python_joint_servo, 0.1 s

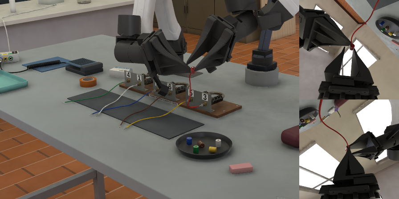R joints 23 31 120 -75 19 33, 399 29 958, -8 99 8, -94 -10 33, 0. L joints 50 -6 139 -28 135 38, 400 51 976, 98 -8 -19, -2 89 -45, 24. Camera 1302 758 1293, -68 -65 -33, -68 73 -4
right.servo_j([0.405, 0.540, 2.088, -1.304, 0.332, 0.572])
right.gripper.move(0.000)
left.servo_j([0.872, -0.110, 2.427, -0.482, 2.349, 0.664])
left.gripper.move(0.024)

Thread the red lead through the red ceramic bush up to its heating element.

right.servo_j([0.405, 0.540, 2.087, -1.304, 0.332, 0.575])
